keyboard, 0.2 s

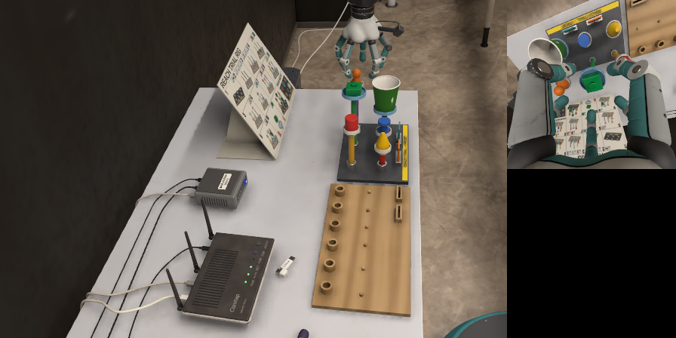R 216 786 1451, -1 100 2, -99 0 -11, 85, tips 0 -51 146, 48 -16 146, 29 41 146, -29 41 147, -48 -16 147. Base. Camera 1087, -6 61 79, 99 10 0

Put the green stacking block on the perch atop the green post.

> d33 r15 s7 z21 thumb 0 -7 0 index 6 -2 0 middle 4 5 0 ring -4 6 0 little -7 -2 0
